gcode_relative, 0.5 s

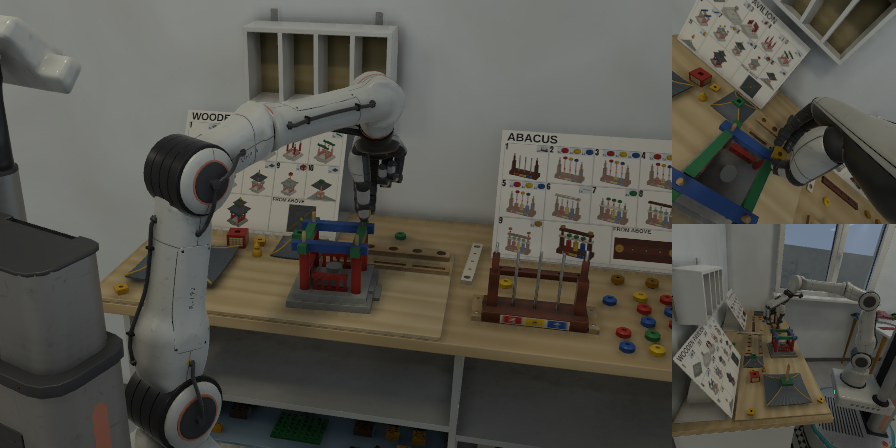R 633 -19 179, -1 0 -100, 90 43 0, 21, tips 22 42 177, 33 85 178, 9 84 178, -14 60 79, -31 60 72. Base. Camera -636 -694 751, 79 46 -39, 51 -86 1

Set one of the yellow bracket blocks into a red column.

G91 G1 X-0.3 Y0.3 Z-8.7 A0.0 B0.0 C0.0 S6.5
